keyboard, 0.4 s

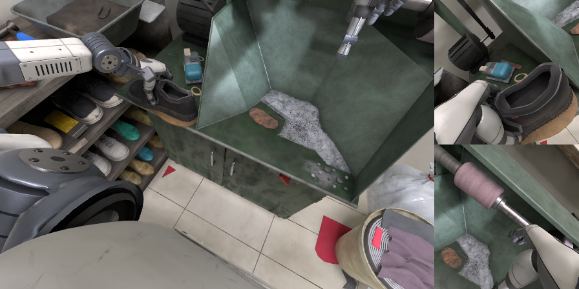R 222 190 326, 0 100 -1, 47 0 88, 96, tips 15 -12 123, 21 106 124, 4 106 125, -13 107 122, -28 104 102. L -175 454 449, 0 100 -1, -50 -1 -87, 60, tips 16 -7 125, 21 -81 125, 4 -84 125, -12 -85 122, -28 -78 110. Camera 510, 0 87 50, 100 0 0

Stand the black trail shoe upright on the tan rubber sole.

L> z36 thumb 0 24 -3 index 0 -23 -1 middle 0 -23 0 ring 0 -18 0 little 0 -21 -6
